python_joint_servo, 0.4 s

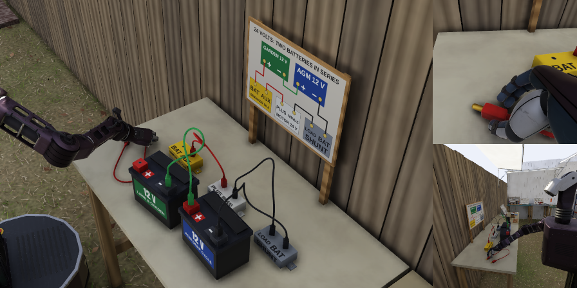R joints 51 40 -83 88 13 -38 116, 579 -109 821, 23 52 -82, 91 -41 0, 26, tips 13 21 104, 19 60 106, 5 60 105, -9 34 56, -18 33 50. Torso joints 703. Base. Camera 257 -1641 2115, 28 71 -65, 93 -37 0
arm.servo_j([0.894, 0.704, -1.445, 1.528, 0.233, -0.670, 2.019])
arm.gripper.move(0.026)
arm.move_thumb(0.013, 0.021, 0.104)
arm.move_index(0.019, 0.060, 0.106)
arm.move_middle(0.005, 0.060, 0.105)
arm.move_ring(-0.009, 0.034, 0.056)
arm.move_little(-0.018, 0.033, 0.050)
torso.move(0.703)
base.move(0.000, 0.000, 0.000)

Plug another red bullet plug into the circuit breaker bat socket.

arm.servo_j([0.886, 0.682, -1.440, 1.500, 0.221, -0.664, 2.022])
arm.gripper.move(0.028)
arm.move_thumb(0.012, 0.021, 0.104)
arm.move_index(0.020, 0.058, 0.105)
arm.move_middle(0.005, 0.058, 0.105)
arm.move_ring(-0.009, 0.034, 0.055)
base.move(0.000, 0.000, -0.001)
